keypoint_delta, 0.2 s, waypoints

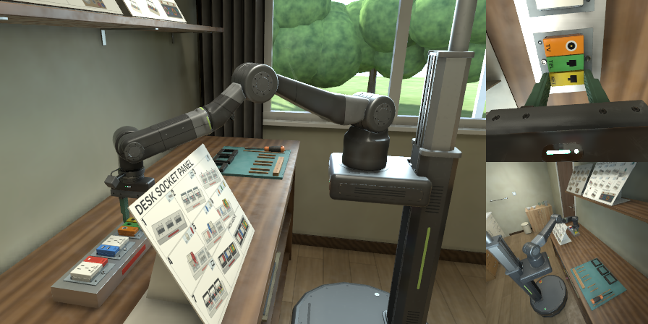R -302 476 916, -1 100 -1, -98 -1 21, 49. Base. Camera 541, 0 32 95, 100 0 0

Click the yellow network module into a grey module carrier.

R500515501493499502511500498 B500500500
